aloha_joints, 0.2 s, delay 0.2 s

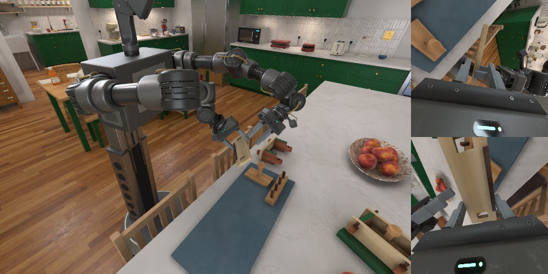R joints 104 4 -110 115 -63 -39 -95, 543 27 172, 64 28 -71, -65 -29 -70, 63. L joints 100 -3 -132 36 -53 88 92, 602 23 215, -49 -56 -67, -65 -28 71, 38. Torso joints 831. Base. Camera 698 -657 667, -35 75 -56, 91 43 1
[1.752, -0.059, -2.299, 0.632, -0.927, 1.528, 1.600, 0.35, 1.819, 0.064, -1.916, 2.008, -1.106, -0.684, -1.657, 0.58, 0.831, 0.000, 0.000, 0.000]

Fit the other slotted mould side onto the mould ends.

[1.749, -0.057, -2.288, 0.636, -0.938, 1.516, 1.591, 0.35, 1.820, 0.057, -1.919, 2.011, -1.113, -0.700, -1.647, 0.48, 0.831, 0.000, 0.000, 0.000]
